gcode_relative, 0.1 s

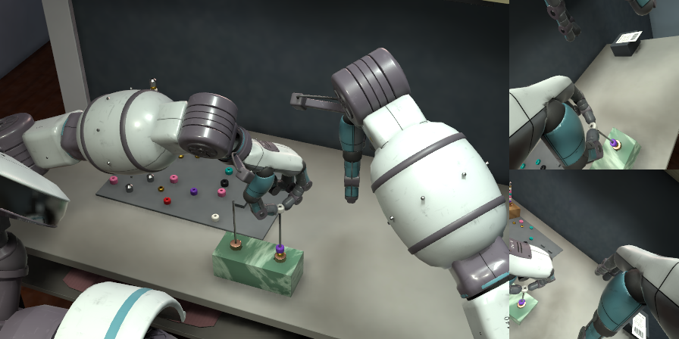R 590 -403 306, 0 0 -100, 100 0 0, 119, tips 21 -14 152, 30 130 154, 6 130 155. L 595 -265 175, 1 -1 -100, -77 64 -1, 2, tips 24 -42 133, 27 -73 135, 9 -55 81. Base. Camera -406 -519 1071, 76 22 -61, 26 -96 -3

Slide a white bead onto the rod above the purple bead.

T2 G91 G1 X-0.1 Y-0.1 Z-4.6 A0.0 B0.0 C0.0 S0.6
